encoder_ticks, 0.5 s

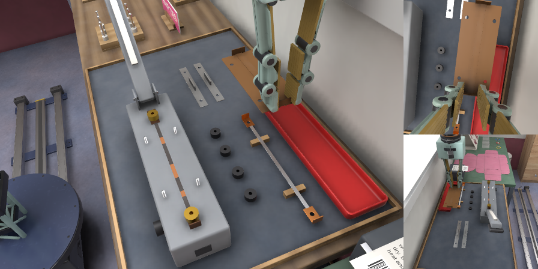R joints 30 49 89 -1 43 -119, 778 -444 919, -1 -1 -100, 100 0 -1, 27. Torso joints 150. Camera 562 -781 1245, 16 67 -72, 94 -34 -11
2393,2603,3055,2033,2536,692,27,150

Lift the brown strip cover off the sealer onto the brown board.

2306,2569,3143,2046,2481,763,1,150
